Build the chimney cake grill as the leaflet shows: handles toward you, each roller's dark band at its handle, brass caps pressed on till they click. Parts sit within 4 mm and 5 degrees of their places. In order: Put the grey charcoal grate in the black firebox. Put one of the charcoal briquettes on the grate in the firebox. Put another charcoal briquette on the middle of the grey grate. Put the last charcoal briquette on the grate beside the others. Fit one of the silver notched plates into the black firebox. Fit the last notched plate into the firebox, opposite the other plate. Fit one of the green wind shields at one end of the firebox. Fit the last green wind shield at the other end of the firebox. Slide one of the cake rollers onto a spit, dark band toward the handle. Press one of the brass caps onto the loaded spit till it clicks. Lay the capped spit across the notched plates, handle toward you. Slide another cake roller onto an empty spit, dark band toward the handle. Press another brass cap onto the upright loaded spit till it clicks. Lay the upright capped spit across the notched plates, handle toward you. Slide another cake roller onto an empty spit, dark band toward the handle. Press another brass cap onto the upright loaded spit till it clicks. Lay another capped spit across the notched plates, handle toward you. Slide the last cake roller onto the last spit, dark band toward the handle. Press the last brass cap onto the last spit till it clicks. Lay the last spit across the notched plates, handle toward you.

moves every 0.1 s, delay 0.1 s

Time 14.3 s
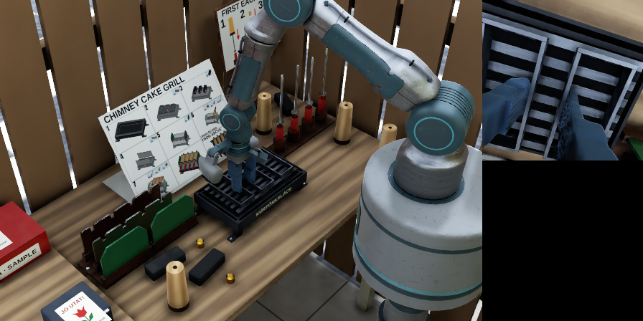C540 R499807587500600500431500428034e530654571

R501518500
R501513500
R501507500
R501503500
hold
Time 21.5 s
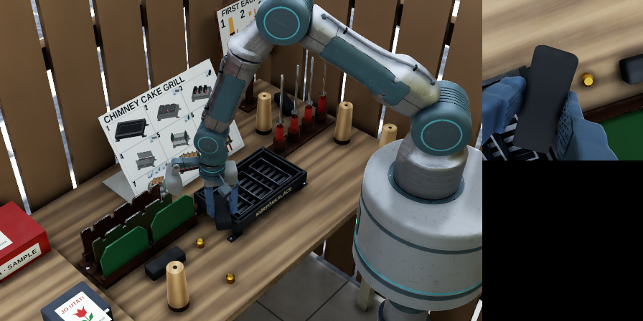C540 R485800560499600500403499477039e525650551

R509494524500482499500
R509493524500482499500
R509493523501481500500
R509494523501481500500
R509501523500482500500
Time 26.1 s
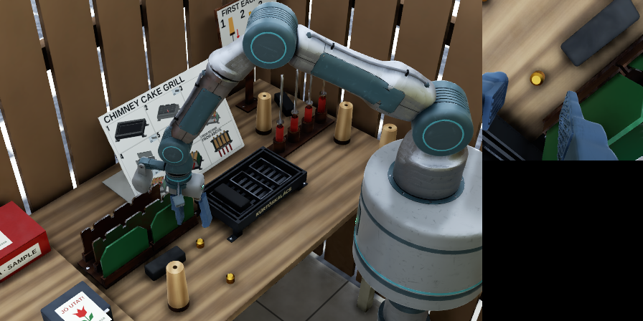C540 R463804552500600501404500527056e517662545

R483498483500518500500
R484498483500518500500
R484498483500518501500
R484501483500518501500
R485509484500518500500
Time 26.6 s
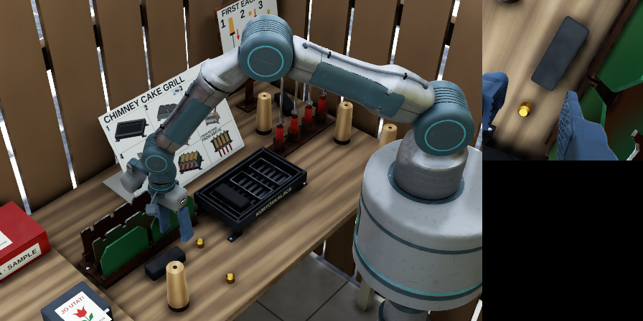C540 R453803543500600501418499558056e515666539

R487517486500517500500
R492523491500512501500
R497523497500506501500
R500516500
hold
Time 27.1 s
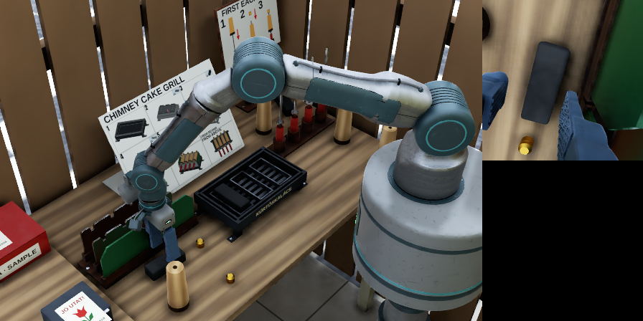C540 R448812538500600501433499574056e511676535

hold
hold
R501509500
R501517500
R502522500499500500500
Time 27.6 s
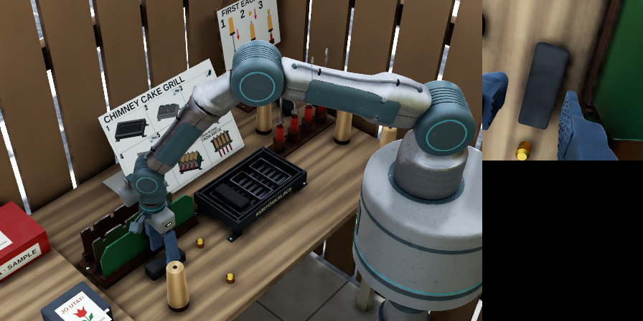C540 R448816538500600501433499574056e510680535

R501519500
R503515499
R503509497
R503504497
hold
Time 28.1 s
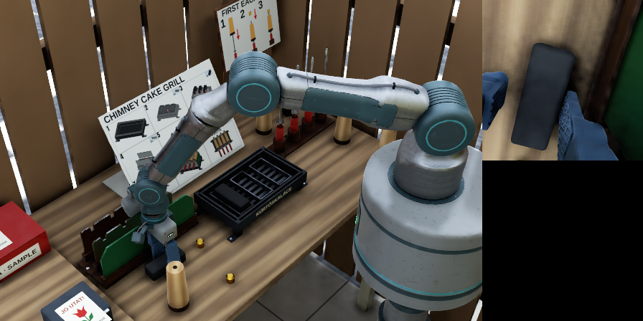C540 R448822537499600500433499574056e509685535

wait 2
R502501500500499499460
R502501500500499499460
R502501500499500499460
R502501500499500500460
R502501500500500500490
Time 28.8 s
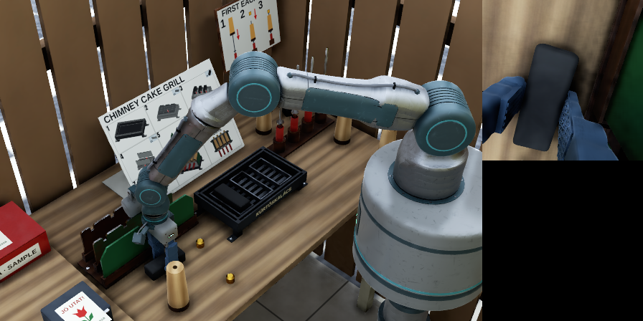C540 R448822537499600500433499574039e509684535

R502502500500500499490
R502496500499500499490
R503485501499499500500
R505474505500495500500
R511467510500488500500
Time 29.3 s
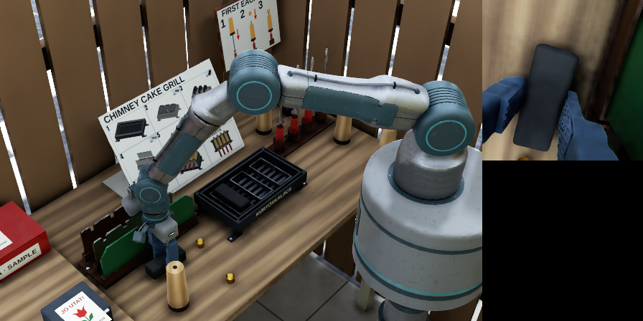C540 R449820537500600500432500574039e510682535

R517470515500484500500
R520476519500482500500
R522484520500482499500
R522488520500482499500
R523490521500481499500
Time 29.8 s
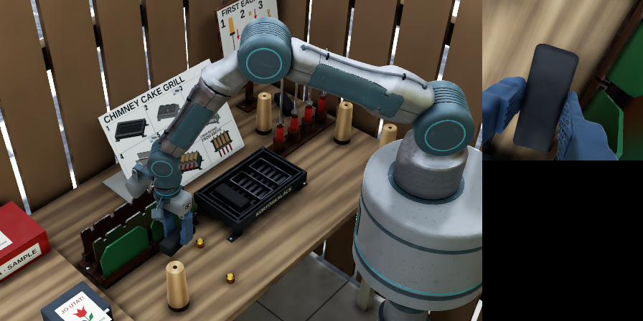C540 R459806546499600500413500549039e516664542

R524491521500481500500
R524492522500482500500
R524492522501482500500
R524492521501481499500
R524491521500481499500
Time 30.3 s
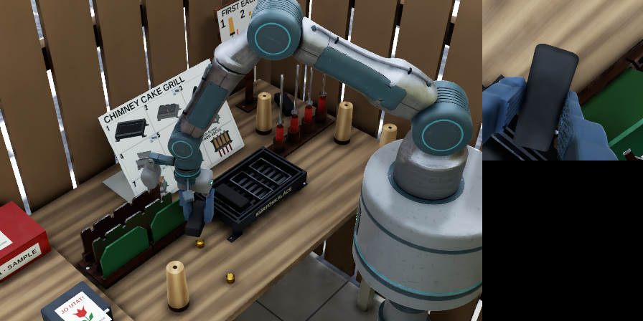C540 R470802556499600500402499520039e520657548

R523490521500482500500
R522489521500482500500
R522490522500482499500
R522492523500482499500
R522496523500481500500
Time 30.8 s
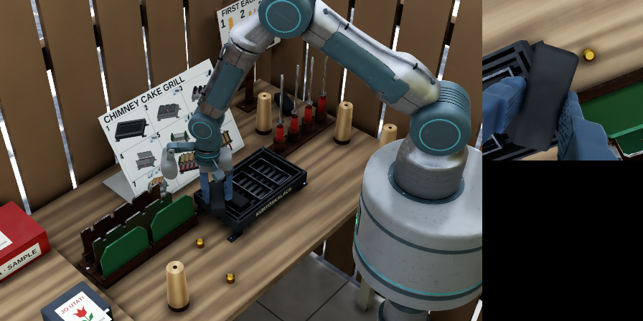C540 R482796568500600500401499485039e527649555

R522500523501481500500
R522504523501482500500
R522507523500482499500
R522508523500481499500
R522510523500481500500
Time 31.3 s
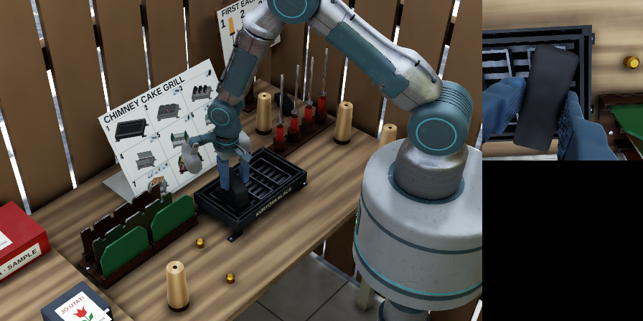C540 R493797580500600500412500452039e531647564

R522511524501483500500
R524513526501485500500
R520513522500489500500
R514513513
R507509505
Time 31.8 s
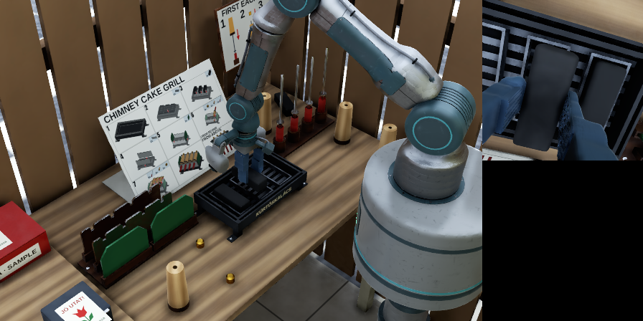C540 R505803593499600499430499429039e535650576

R502504501
R501501500
hold
hold
R501506500
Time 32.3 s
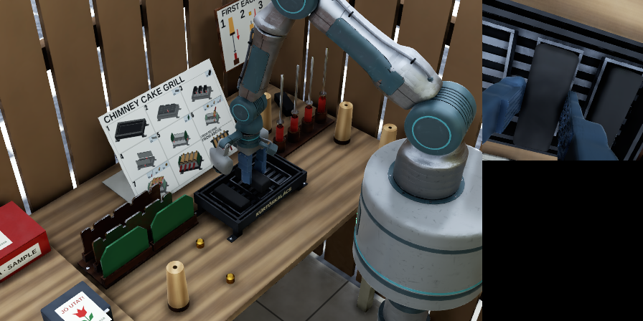C540 R506805594500600500430500428039e534652577

R500512500
R500514499501500500500
R500512499
R501510499
R501508500
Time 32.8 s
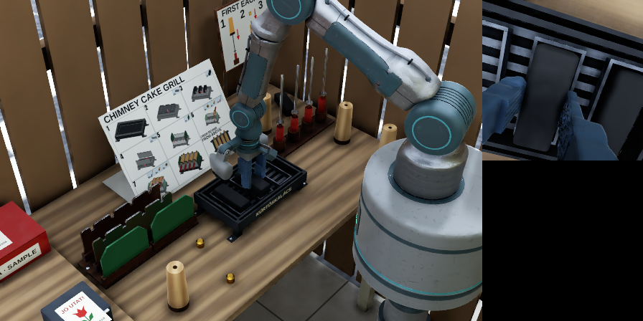C540 R506810594500600500430500428039e532656578

hold
hold
R501501499500499500517
hold
R501501500500500500500
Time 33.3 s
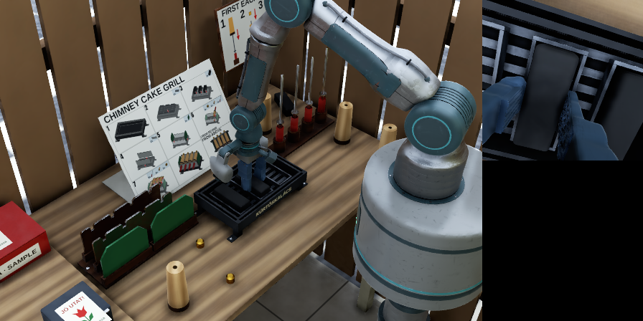C540 R506812594500600500431500428041e531658579

hold
R500499499
R500492498
R499483499
R498475509501501501500
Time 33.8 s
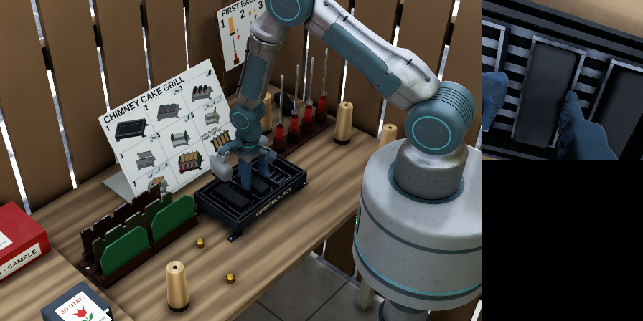C540 R506810594500600500431500428056e532657578

R497472521502503502500
R497475536502506504500
R496481546503507505500
R496486552504507505500
R495488553504506504500
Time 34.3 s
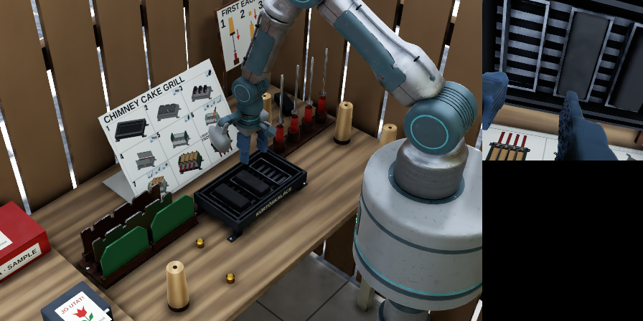C540 R504797611494600504425498434056e540648582

R496490554504506504500
R496491554505505504500
R496491554505505504500
R496492553505505504500
R498491553505505504500
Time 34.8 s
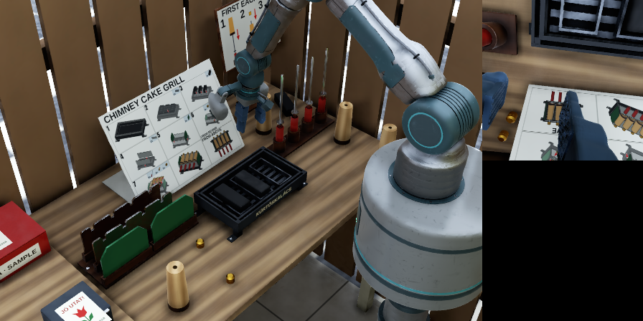C540 R502792643487598513418497443056e548651595

R499489554506504504500
R500487553506504504500
R501487552506504504500
R505485551506504503500
R512486549506504503500
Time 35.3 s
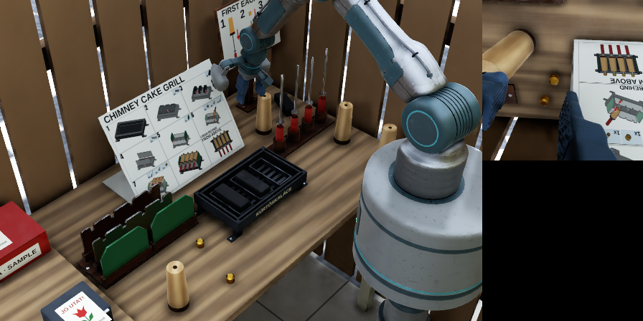C540 R502786669483596522415497448056e553655602

R521493545504505502500
R529503541503506500500
R533516536501506499500
R535526530500505498500
R534531525499504498500
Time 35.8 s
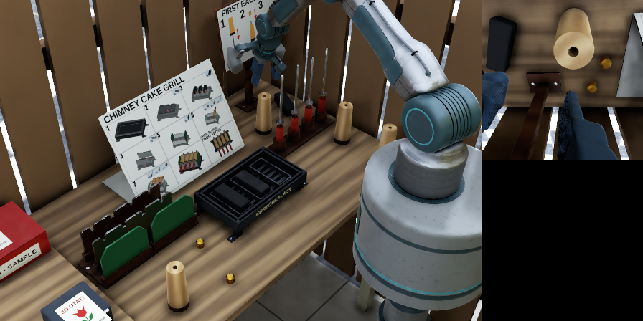C540 R516787691484595528410498457056e561661611

R532531521499504498500
R529530518499504498500
R527530517499504498500
R524528515500504499500
R520525512500503500500
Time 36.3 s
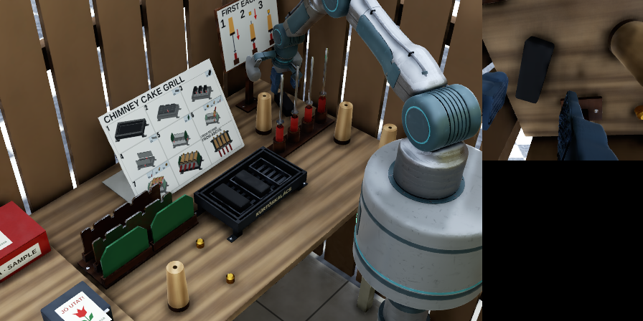C540 R532804702490596526407500463056e567676621

R513519509500502500500
R506514506
R501507502
R500502500
hold
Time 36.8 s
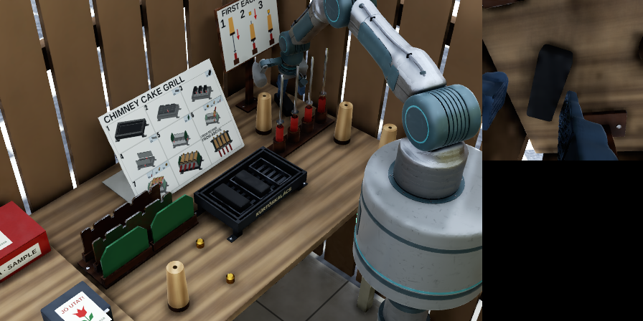C540 R536811706490596526406500465056e569685625

hold
hold
hold
R500499498
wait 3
R497509503
R494517507
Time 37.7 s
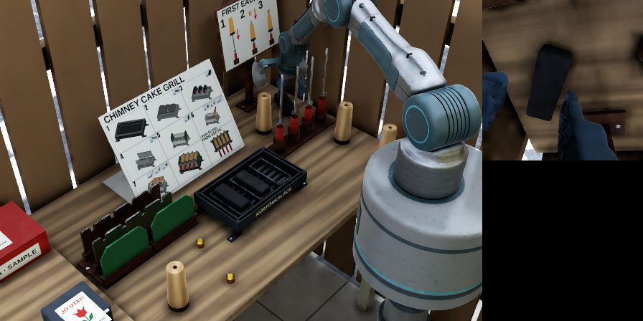C540 R536811706491596526406500465056e569685625

R494522509501500500500
R496519509
R500514507
R503508505
R503503502
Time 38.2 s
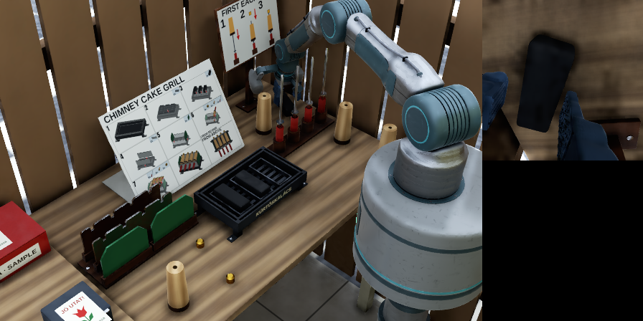C540 R534821710491596526406500465056e568698626

R501501500
hold
hold
R501500499500500500460
R501500499500500500460
R501500499500500500460
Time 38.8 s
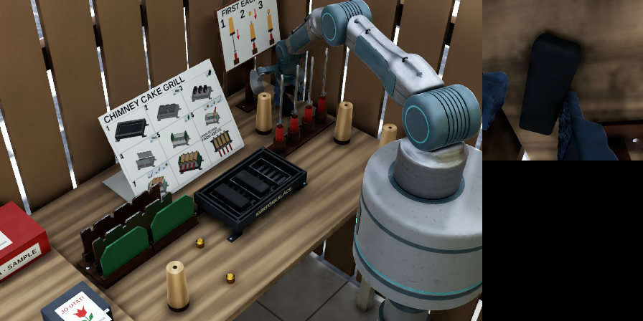C540 R535821711491596526406500465054e569699627

R500500498500500500460
R500500498500500500490
R500500499500500500490
R501498499500500500490
R502490495
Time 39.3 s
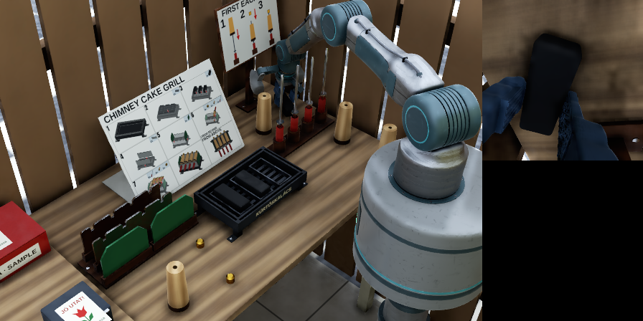C540 R535821711491596526406500465039e569699626

R503481491
R504476488
R504476487
R500475489500499500500
R494474490500498500500
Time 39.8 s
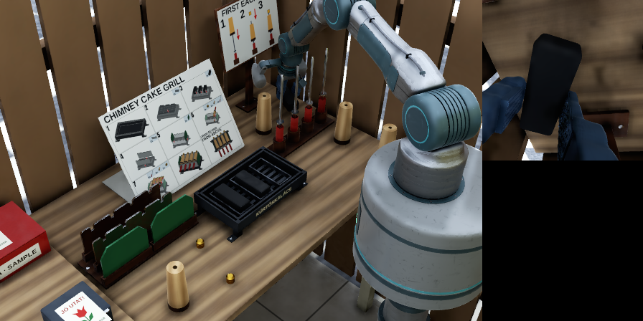C540 R536811707490596527406500465039e569687625

R489470489500497500500
R486465487500496500500
R483458484501494500500
R482454482501493500500
R482453481501493500500
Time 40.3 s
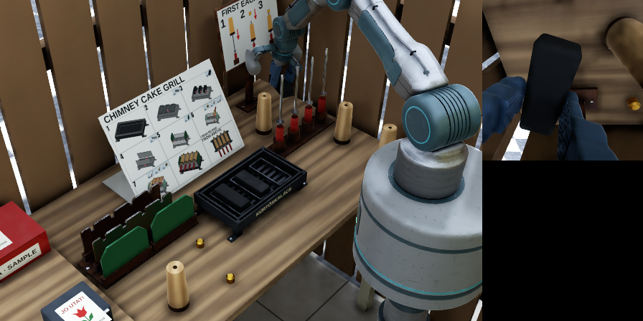C540 R528793700488595527409501458039e567670619

R483454480500493500500
R483454479501493501500
R483454476501492501500
R484454473501492501500
R485455471501492501500
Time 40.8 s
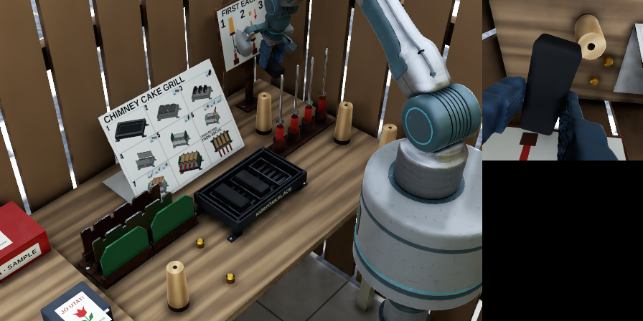C540 R518765688483595527417501445039e567646605

R487457467501492501500
R489461462500492500500
R492467456499491499500
R495475450498491498500
R499487446497492498500
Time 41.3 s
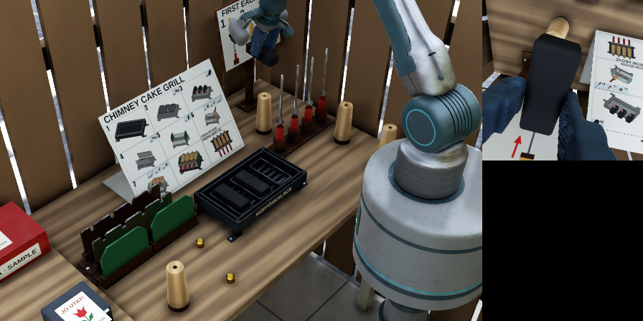C540 R512747670479594525425501434039e569632592

R501499444496493498500
R504511445
R506521447498499499500
R507528451
R507533455
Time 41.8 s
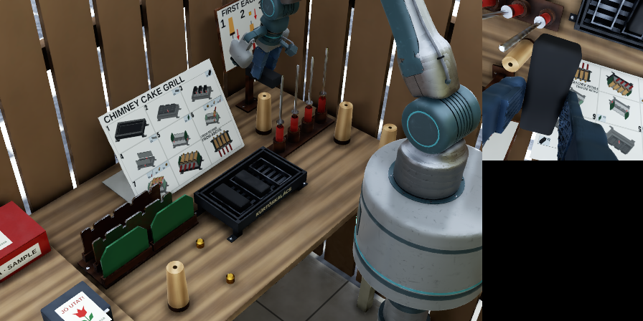C540 R513751642480596520430500428039e570622578

R507537457
R507540460499499500500
R507543463
R507545467499500501500
R506547471
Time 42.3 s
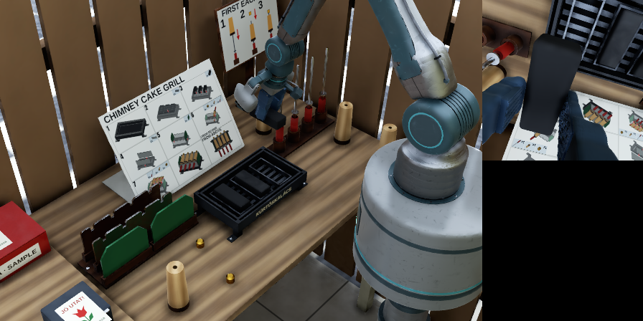C540 R516772620479596519431499428039e563625577

R506549476500500500500
R505551481
R505550486500500500500
R504542492
R502530497
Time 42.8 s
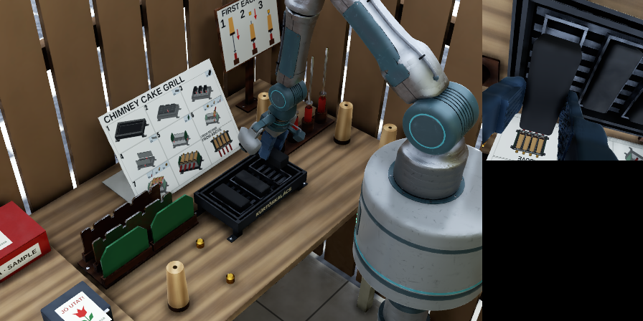C540 R518800610479596519431499428039e546645586

R502516499
hold
hold
hold
R500506500501500499500
R500512500
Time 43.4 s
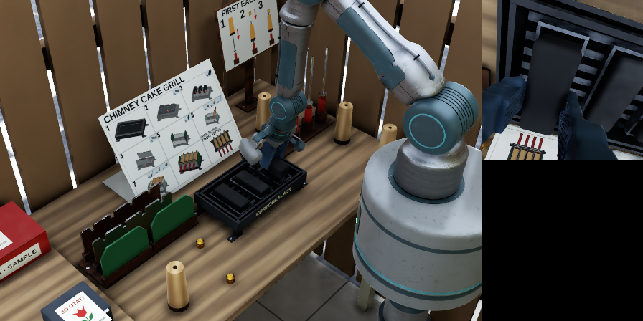C540 R519804610479596519431499428039e544649588

R500514500
R500512500
R501510499
R501508499
hold
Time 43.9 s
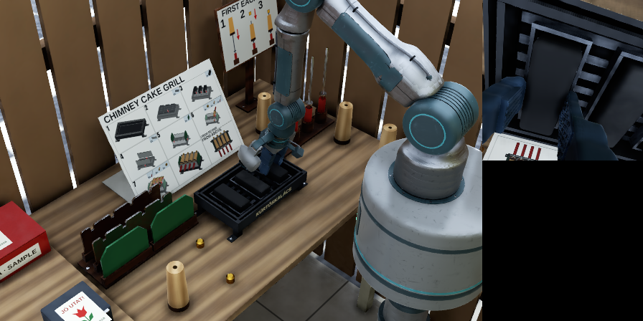C540 R518810610480596520431500428039e541655589

hold
hold
R501502500500500500510
R501502500500500500507
hold
hold
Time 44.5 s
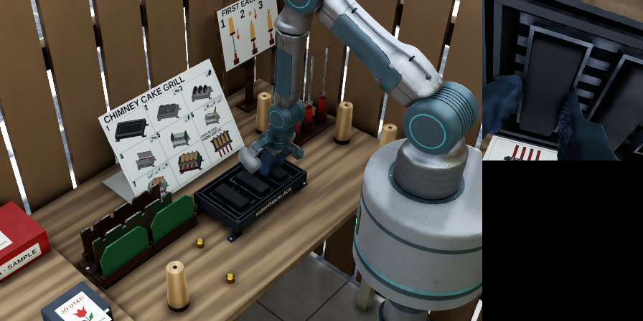C540 R519811610480596519431500428046e540656590

R500495499
R499487498
R495476495500501501500
R491466493500503503500
R484463489498507504500
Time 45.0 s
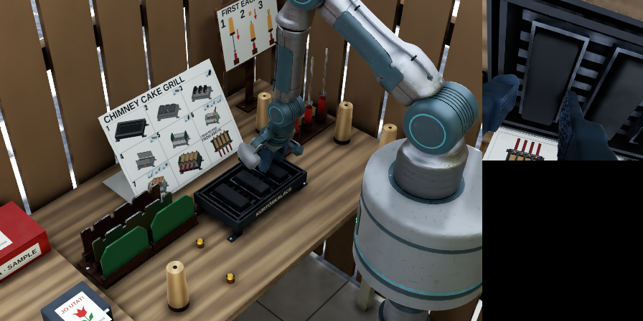C540 R517806610480596520430500428046e542651587

R476469484495512504500
R469477480492515503500
R466483477491515502500
R465488477491515501500
R465491476492516500500
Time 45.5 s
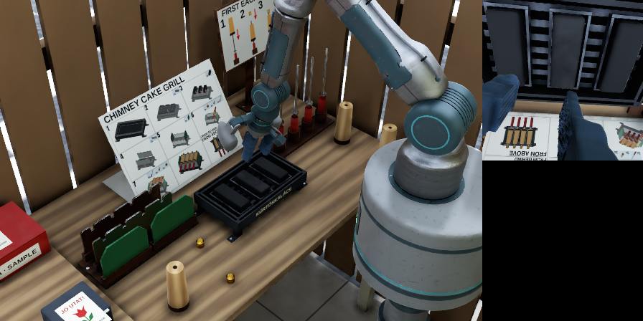C540 R504791601478596515417490445046e544639575

R464493475492516499500
R464493474493516499500
R465495475493517499500
R466495475493517499500
R466495475493517498500
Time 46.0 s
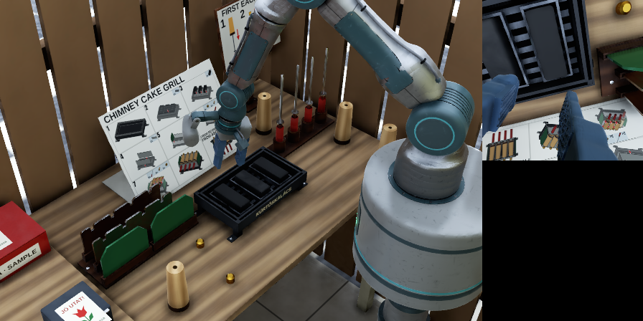C540 R483787588483598507404485478046e536641564

R467494476494516498500
R468493476495517498500
R468492476496517498500
R468492475496517498500
R469492476497517498500
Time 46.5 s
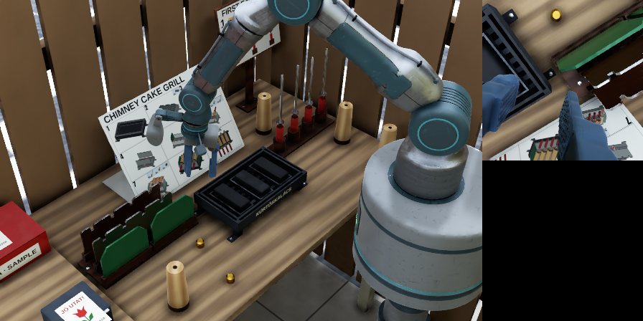C540 R467783577489599502401489507046e530645557

R470492476497517498500
R470493476498517498500
R469494477498517498500
R469497478499518498500
R469502480499518498500
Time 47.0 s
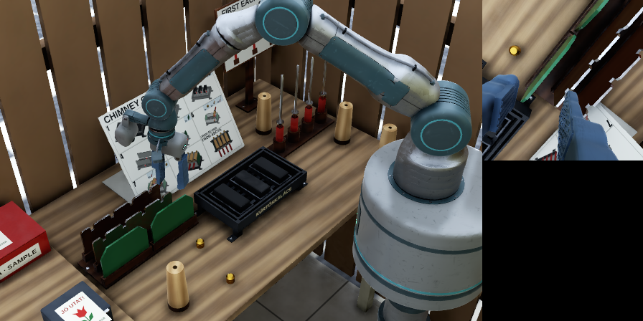C540 R449779564494600500408494539046e523652550

R470507482499517498500
R472516485499516498500
R473527486500515499500
R480532490500511499500
R490529496500505499500
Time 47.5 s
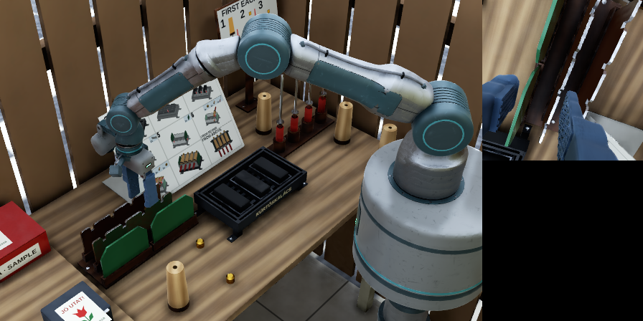C540 R433785555499600500424499565046e514671544

R497520500
R500509500500500501500
R501502500
hold
R501500500
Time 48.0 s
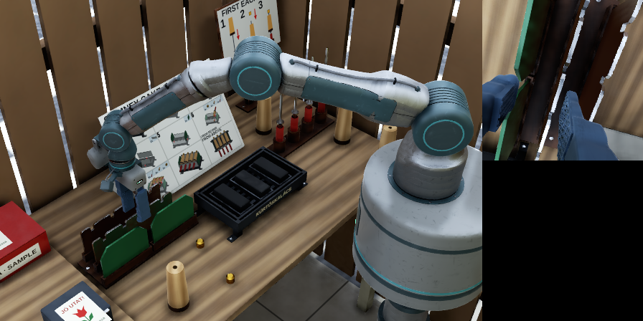C540 R430794554500600500428500569046e511680544

hold
hold
R501500501
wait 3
R501510501500500500470
R501520501
R501526501
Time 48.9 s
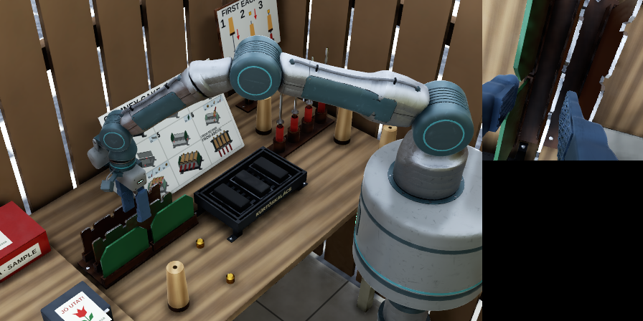C540 R430795554500600500428500569046e510681544

R502524500
R503518499
R504511498
R503505498
hold
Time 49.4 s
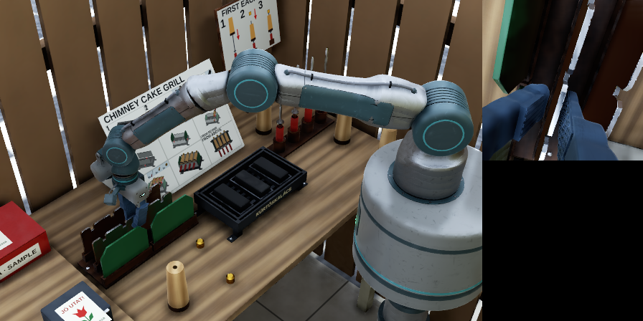C540 R431806554500600500428500569016e509688544

hold
hold
R501500500500500500484
hold
hold
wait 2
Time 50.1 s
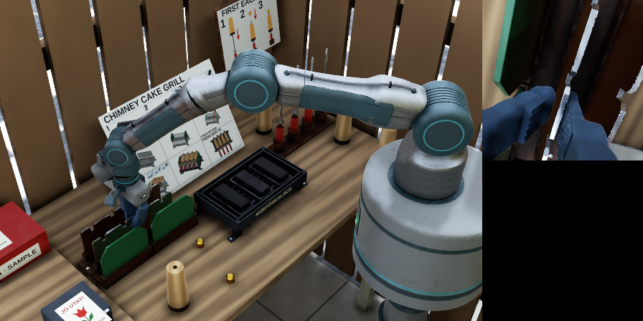C540 R431806554500600501428500569005e509689544

hold
R501497501
R501490501
R501483500
R501480500
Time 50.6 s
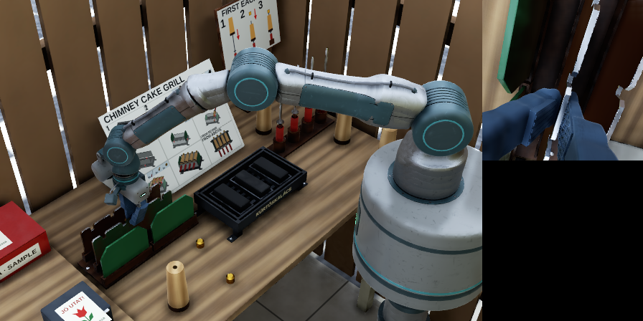C540 R431804554500600500428500569004e509687544

R505481504
R511486513
R519489525
R528490535500500499500
R533488541500501498500
